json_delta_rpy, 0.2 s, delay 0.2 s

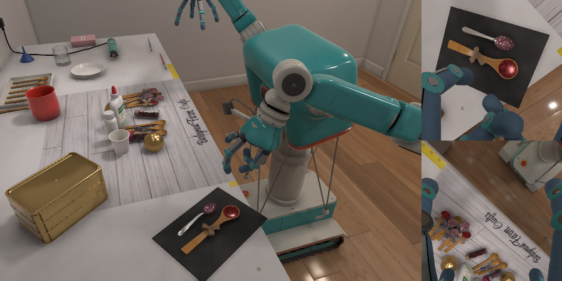R 352 -180 270, 0 0 -100, 0 100 0, 126, tips 0 -73 123, 72 0 123, 0 72 123, -72 0 123. L 437 477 142, 41 1 -91, 3 -100 0, 66, tips 0 97 106, 33 0 123, 0 17 79, 3 0 115. Camera 656 960 599, -24 -78 -58, -95 30 0

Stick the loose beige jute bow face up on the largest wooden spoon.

{"left": {"thumb": {"thumb_x": 0.0, "thumb_y": -19.9, "thumb_z": 13.9}, "index": {"index_x": 21.9, "index_y": 0.0, "index_z": 0.1}, "middle": {"middle_x": 0.0, "middle_y": -23.9, "middle_z": 32.0}, "ring": {"ring_x": -32.0, "ring_y": 0.0, "ring_z": 9.7}}}
